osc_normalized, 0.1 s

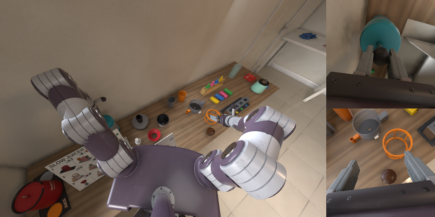R 433 -357 254, 63 11 -77, 18 -98 0, 94. L 337 493 259, 0 0 -100, -74 -67 0, 31. Base. Camera 10 7 953, 54 6 -84, 10 -99 0

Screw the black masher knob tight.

[0.000, 0.000, 0.000, 0.000, 0.000, 0.000, -1.00, 0.000, 0.000, 0.000, 0.001, -0.006, -0.318, 1.00, 0.000, 0.000, 0.000]
